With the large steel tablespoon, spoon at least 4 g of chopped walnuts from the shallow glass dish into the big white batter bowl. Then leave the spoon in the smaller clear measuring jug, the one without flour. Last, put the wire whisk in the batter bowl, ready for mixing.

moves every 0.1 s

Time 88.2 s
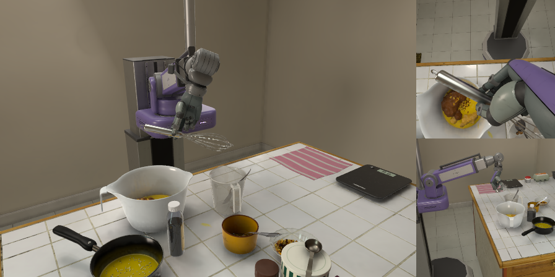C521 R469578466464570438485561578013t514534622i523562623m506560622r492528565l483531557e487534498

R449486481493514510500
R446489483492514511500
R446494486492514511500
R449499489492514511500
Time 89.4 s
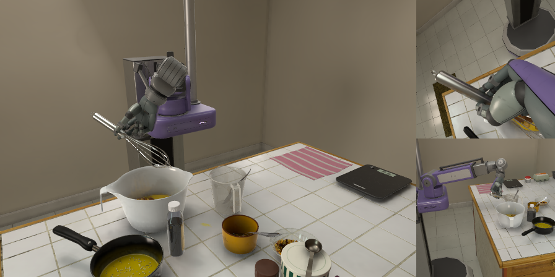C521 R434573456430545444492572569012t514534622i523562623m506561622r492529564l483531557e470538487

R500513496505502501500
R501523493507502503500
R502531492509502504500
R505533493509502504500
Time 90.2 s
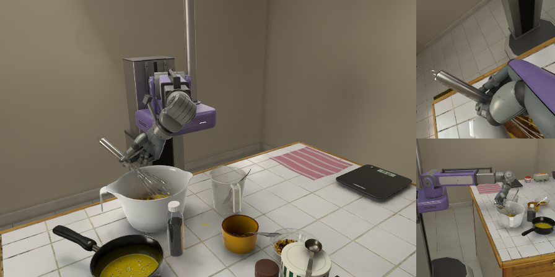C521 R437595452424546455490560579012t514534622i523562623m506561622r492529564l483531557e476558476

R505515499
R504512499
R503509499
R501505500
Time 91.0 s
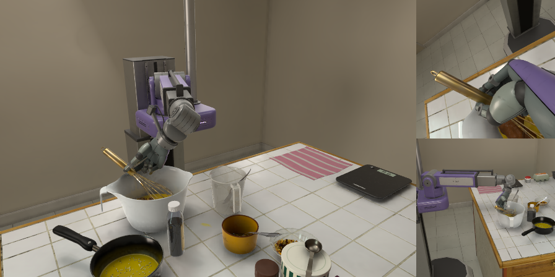C521 R439601451424547455490560579012t514534622i523562623m506560622r492529564l483531557e478563475

hold
hold
Rt505521491i499488497
hold
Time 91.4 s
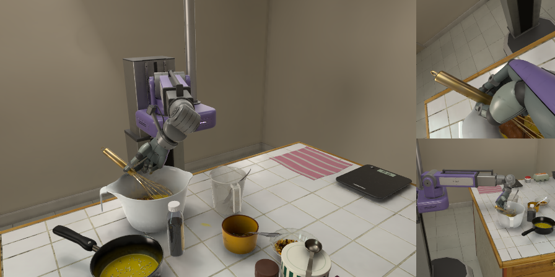C521 R439601451424547455490560579012t514534622i524562623m506560622r492529564l483531557e478563475

hold
hold
hold
hold
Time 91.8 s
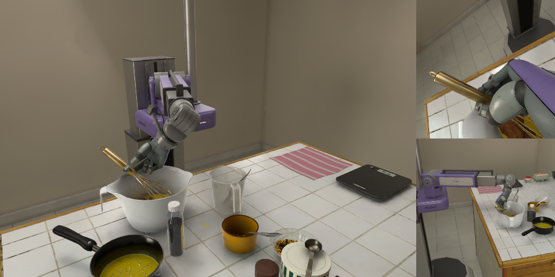C521 R439601451424547455490560579012t515534622i524561623m506560622r492529564l483531557e478563475

hold
hold
hold
hold
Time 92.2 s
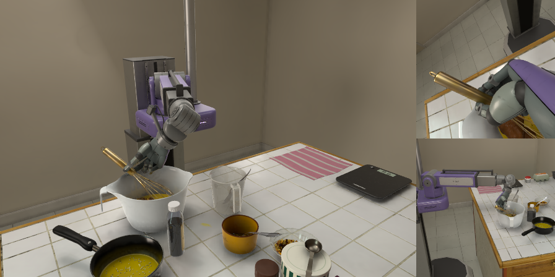C521 R439601451424547455490560579012t515534622i524561623m506560622r492529564l483531557e478563475

hold
hold
hold
hold
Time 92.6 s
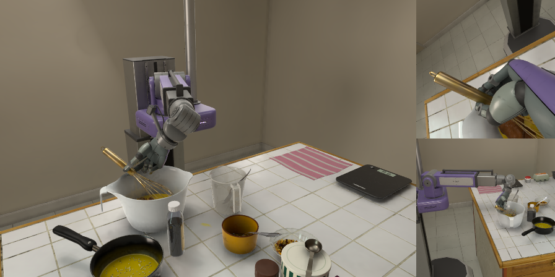C521 R439601451424547455490560579012t515534622i524561623m506560622r492529564l483531557e478563475

hold
hold
hold
hold
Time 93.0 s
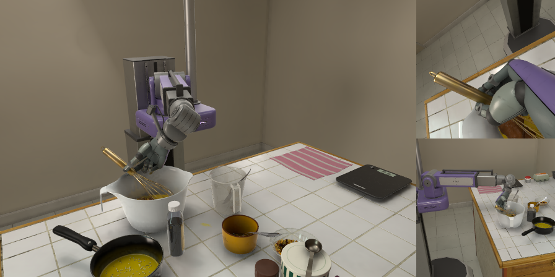C521 R439601451424547455490560579012t515534622i524561623m506560622r492529564l483531557e478563475

hold
hold
hold
hold
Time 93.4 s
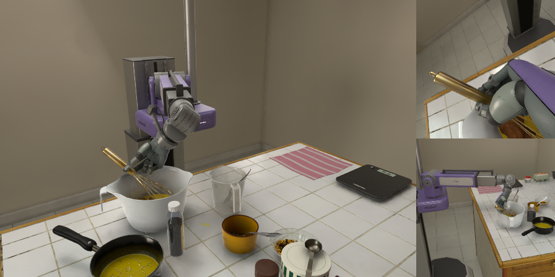C521 R439601451424547455490560579012t515534622i524561623m506560622r492529564l483531557e478563475

hold
hold
hold
hold
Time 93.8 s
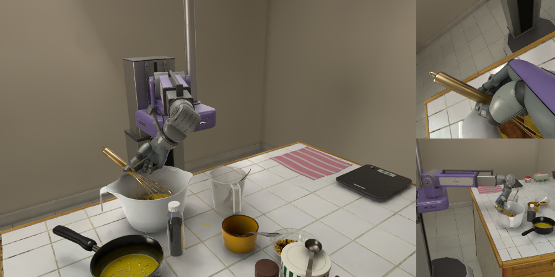C521 R439601451424547455490560579012t515534622i524561623m506560622r492529564l483531557e478563475

hold
hold
Rt506521491
hold
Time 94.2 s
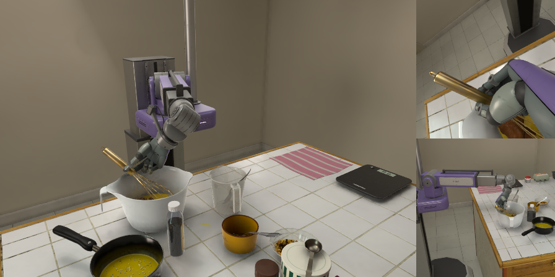C521 R439601451424547455490560579012t515534622i524561623m506560622r492529564l483531557e478563475

hold
hold
hold
hold
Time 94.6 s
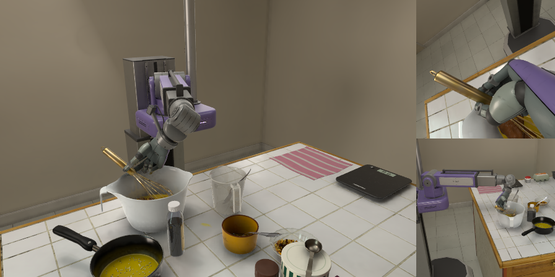C521 R439601451424547455490560579012t515533622i525561623m506560622r492529564l483531557e478563475

hold
Ri497489497m499492497
Rt502510497i499495499m500496499r500500499
Rt500499500i501500500m501500500r500501500l501500500
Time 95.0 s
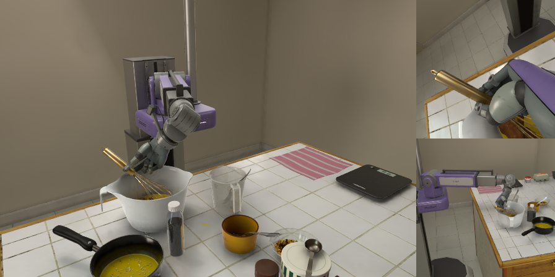C521 R439601451424547455490560579013t515533622i524561623m506560622r493529564l483531557e478563475

Ri501500500m500501500r499500500l499500500
Ri500501500r500500499l499500500
Rt500500499m500501499r500500499l500500501
Rt500499499i500502500m500502499l501500500
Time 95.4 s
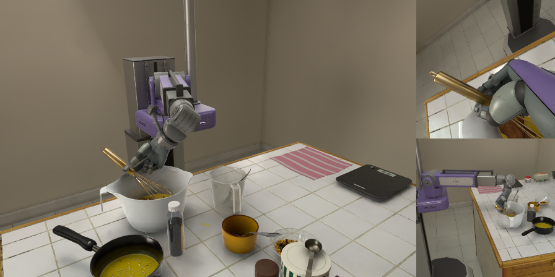C521 R439601451424547455490560579017t515531622i525563623m506562622r492529564l482531557e478563475

Rt501495500i500506500m500506500r500500502l501500502
Rt500492500i500512500m500509500r499501505l500500502
Rt500491501i499510500m500512501r499501506l500501506
Rt500494500i499505500m500507500l500501510
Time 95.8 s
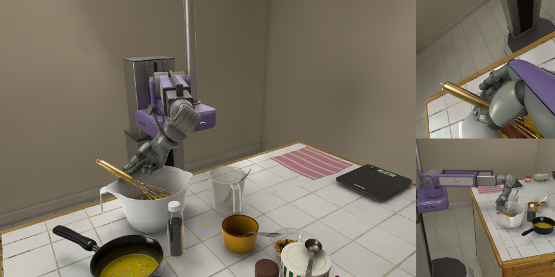C521 R439601451424547455490560579034t515524622i524573623m506571622r492530569l483531559e478563475

Rr500501507l500501509
Rm500503500l500501505
R499500501r500501504
Rm500503501l500501502
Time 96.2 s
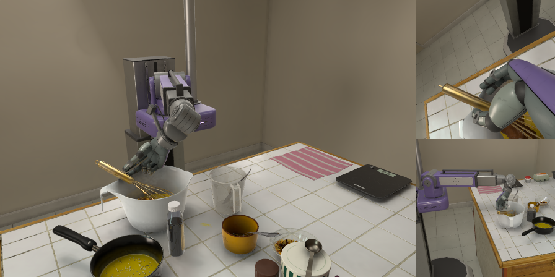C521 R440600451424547455490560579038t515521622i524574623m506573622r492531576l482532567e478563474

Rm500503501r499500502
Rm500503501l500500502
hold
hold
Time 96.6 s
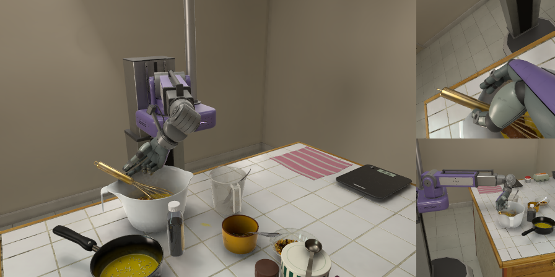C521 R440600451424547455490560580039t515521622i524574623m506575623r491531578l482532569e478563474

Rm500502500l500500501
R500499501
R501497503
R504493504
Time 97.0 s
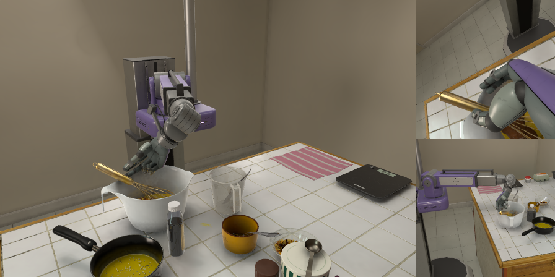C521 R440600451424547455490560579039t515521622i524574623m506576623r491531578l482532570e478563475

R509487506m500500499
R512481505498499500500m500498499
R511474502496499500500
R507468496493499499500
